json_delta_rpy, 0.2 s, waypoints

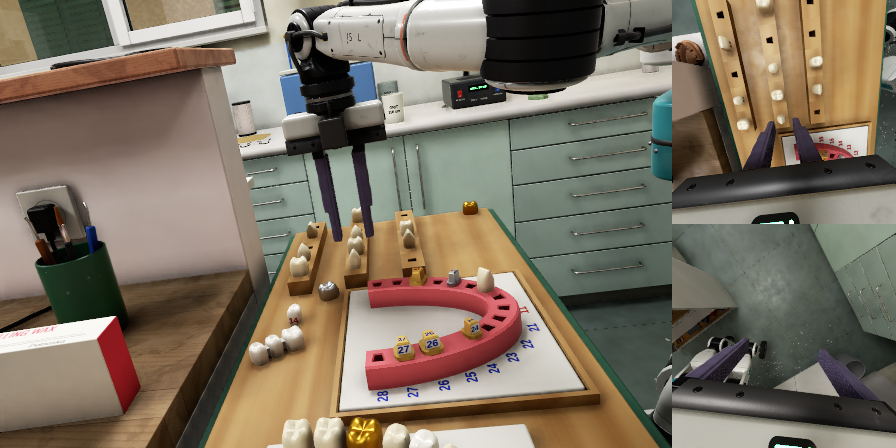R 407 -375 261, 0 0 -100, 0 -100 0, 128. L 377 512 96, -1 -1 -100, -73 -68 1, 32. Base. Camera -113 957 322, 72 -62 -31, -68 -72 -16

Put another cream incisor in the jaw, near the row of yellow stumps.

{"right": {"position": {"x": -0.5, "y": 0.0, "z": 0.2}}, "left": {"position": {"x": 4.7, "y": 1.8, "z": -11.0}, "rotation": {"roll": 0.3, "pitch": -0.5, "yaw": -0.5}}}
